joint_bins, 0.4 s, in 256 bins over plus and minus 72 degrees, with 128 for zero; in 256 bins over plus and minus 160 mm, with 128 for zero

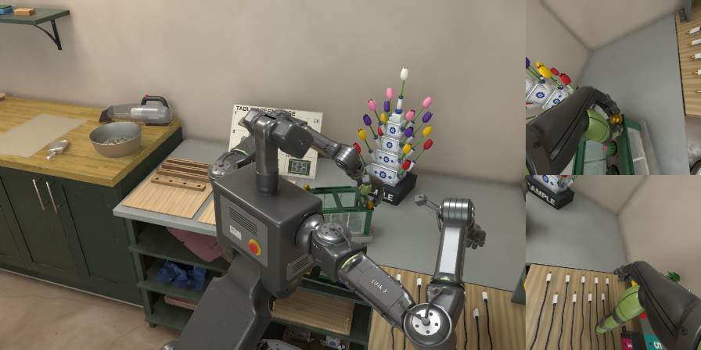R joints 91 104 -62 127 -88 79 -156, 333 -419 254, 0 0 -100, 100 0 0, 96, tips 15 -12 123, 21 106 124, 4 106 125, -13 107 122, -28 104 102. L joints 103 16 -96 106 65 -71 74, 458 -62 168, 1 0 -100, -92 40 0, 18, tips 15 -30 124, 23 -63 125, 6 -63 125, -10 -40 61, -22 -40 55. Torso joints 366. Base. Camera -652 -740 1065, 57 63 -53, 74 -67 -1

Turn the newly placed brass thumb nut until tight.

128 128 128 128 128 128 128 255 128 128 128 128 128 128 128 128 128 128 128 128 128 128 128 119 137 136 115 166 153 32 8 128 128 128 128 128 128 128 128 128 128 127 127 128 128 127 128 128 128 128
